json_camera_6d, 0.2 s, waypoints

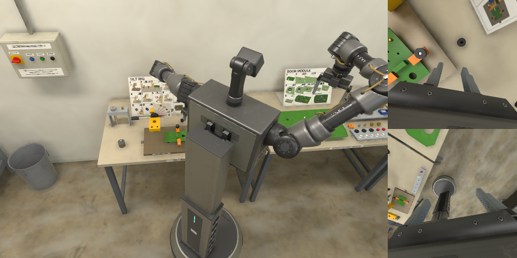R 613 -151 1141, -3 70 71, 78 46 -42, 110. L -49 -86 1817, -14 57 81, 67 -55 50, 44. Base. Camera 1341, 3 -70 -71
{"right": {"position": [0.613, -0.151, 1.141], "rotation": [0.626, -0.543, 0.560, 0.779, 0.463, -0.423], "gripper": 0.110}, "left": {"position": [-0.049, -0.086, 1.817], "rotation": [-0.729, -0.614, 0.304, 0.670, -0.548, 0.500], "gripper": 0.044}, "base": [0.000, 0.000, 0.000]}

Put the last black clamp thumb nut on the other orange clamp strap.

{"right": {"position": [0.611, -0.151, 1.141], "rotation": [0.626, -0.544, 0.559, 0.779, 0.462, -0.423], "gripper": 0.110}, "left": {"position": [-0.046, -0.107, 1.857], "rotation": [-0.836, -0.463, 0.295, 0.542, -0.612, 0.576], "gripper": 0.044}, "base": [0.000, 0.000, 0.000]}
